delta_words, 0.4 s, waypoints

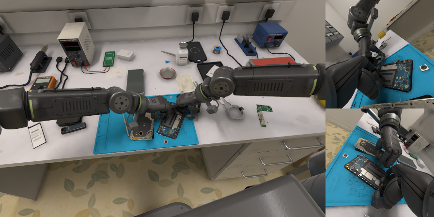R 76 486 340, -1 99 -12, -93 3 37, 14, tips 14 21 91, 14 58 92, 5 36 62, -8 34 55, -18 33 50. L 13 480 330, 30 95 7, -89 30 -33, 0, tips 17 -37 67, 15 -39 104, 5 -36 62, -8 -34 55, -18 -32 50. Base. Head -17 52. Camera 494, 0 79 61, 100 0 0

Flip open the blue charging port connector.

R right 4 down 3 near 2 tipaway 0 close 1t500500500i500500499m500500500r500500501l500500500 L left 1 down 10 near 1 tipleft 1t500500500i501504497m500500500r500500500l499500501 B500500500 E499500
